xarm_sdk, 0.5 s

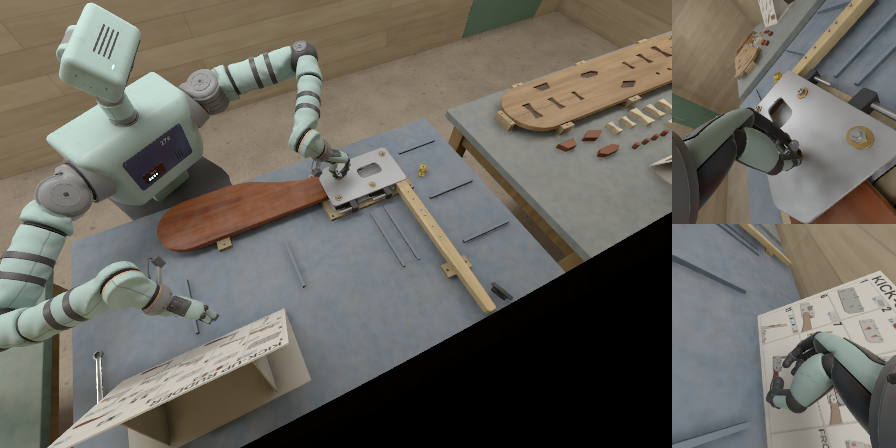R 508 -241 95, 0 0 -100, 95 33 0, 8, tips 15 24 91, 14 55 92, 5 36 62. L 509 325 63, 0 0 -100, -51 -86 0, 8, tips 14 -27 105, 18 -47 105, 4 -49 105. Base. Camera 897 -210 845, -32 41 -85, 82 58 -3
right.set_servo_cartesian([508.1, -241.1, 95.1, -179.8, 0.2, 109.0])
right.set_gripper_position(89)
right.move_thumb(14.6, 24.4, 90.7)
right.move_index(14.5, 54.9, 91.7)
right.move_middle(4.8, 35.9, 61.9)
left.set_servo_cartesian([508.6, 325.0, 63.0, 179.9, 0.2, -30.5])
left.set_gripper_position(86)
left.move_thumb(13.6, -27.1, 104.8)
left.move_index(17.7, -47.0, 105.2)
left.move_middle(3.5, -48.7, 104.7)
base.move(0.0, 0.0, 0.0)

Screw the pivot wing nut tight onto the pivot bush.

right.set_servo_cartesian([508.0, -240.9, 95.4, -179.8, 0.2, 109.0])
right.set_gripper_position(86)
right.move_thumb(14.3, 24.0, 90.7)
right.move_index(14.2, 54.4, 91.6)
right.move_middle(4.7, 36.1, 62.2)
left.set_servo_cartesian([507.0, 324.8, 61.4, 179.9, -0.3, -59.7])
left.set_gripper_position(0)
left.move_thumb(12.5, -39.5, 100.8)
left.move_index(17.6, -42.9, 104.1)
left.move_middle(3.9, -43.2, 102.1)
